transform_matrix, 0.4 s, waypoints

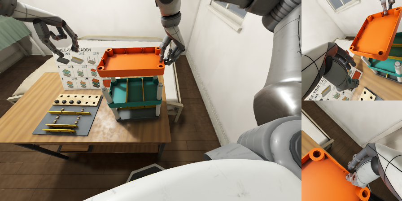R 533 -211 355, 7 42 -91, -13 -90 -42, 0, tips 17 40 133, 25 57 134, 2 55 134, -11 39 68. L 604 160 422, 0 -1 -100, -62 79 -1, 34, tips 14 -25 134, 26 -76 135, 7 -76 135, -11 -43 71. Base. Head -17 52. Camera 128 -22 626, 59 -18 -79, -30 -96 0
right matrix: 0.989 -0.130 0.073 0.533 -0.149 -0.897 0.415 -0.211 0.011 -0.422 -0.907 0.355; gripper: 0.000; thumb: 0.017 0.040 0.133; index: 0.025 0.057 0.134; middle: 0.002 0.055 0.134; ring: -0.011 0.039 0.068
left matrix: -0.788 -0.616 0.004 0.604 -0.616 0.788 -0.007 0.160 0.001 -0.008 -1.000 0.422; gripper: 0.034; thumb: 0.014 -0.025 0.134; index: 0.026 -0.076 0.135; middle: 0.007 -0.076 0.135; ring: -0.011 -0.043 0.071
base: 0.000 0.000 0.000
head: -0.301 0.901

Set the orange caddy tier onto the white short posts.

right matrix: 0.992 -0.109 0.057 0.503 -0.123 -0.893 0.433 -0.199 0.004 -0.437 -0.899 0.353; thumb: 0.018 0.068 0.120; index: 0.022 0.045 0.130; middle: 0.005 0.042 0.127
left matrix: -0.788 -0.616 0.005 0.604 -0.616 0.788 -0.006 0.160 0.000 -0.008 -1.000 0.422; gripper: 0.035; thumb: 0.015 -0.025 0.134
base: 0.000 -0.001 0.000
